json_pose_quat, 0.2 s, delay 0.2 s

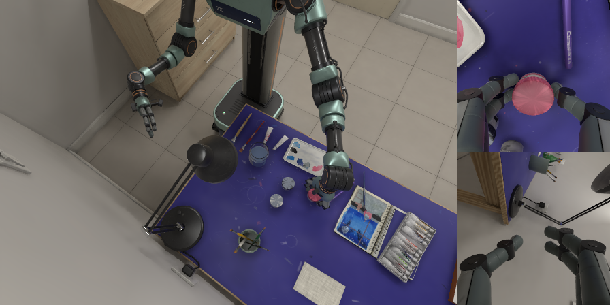R 672 -48 144, 57 81 -12, -21 28 94, 29, tips 0 -23 145, 12 22 147, -12 22 146. L 513 614 19, 0 0 -100, 56 83 0, 43, tips 0 31 146, 12 -28 147, -12 -31 147. Camera 833 489 940, -29 -26 -92, -56 83 -6
{"right": {"position": [0.672, -0.048, 0.144], "rotation": [0.305, 0.104, 0.741, 0.589], "gripper": 0.029, "thumb": [0.000, -0.023, 0.145], "index": [0.012, 0.022, 0.147], "middle": [-0.012, 0.022, 0.146]}, "left": {"position": [0.513, 0.614, 0.019], "rotation": [0.001, 0.296, 0.955, -0.001], "gripper": 0.043, "thumb": [0.000, 0.031, 0.146], "index": [0.012, -0.028, 0.147], "middle": [-0.012, -0.031, 0.147]}}

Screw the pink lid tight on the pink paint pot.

{"right": {"rotation": [0.305, 0.104, 0.740, 0.590], "thumb": [0.000, -0.024, 0.145]}, "left": {"gripper": 0.052, "thumb": [0.000, 0.035, 0.146], "index": [0.012, -0.034, 0.147], "middle": [-0.012, -0.034, 0.146]}}
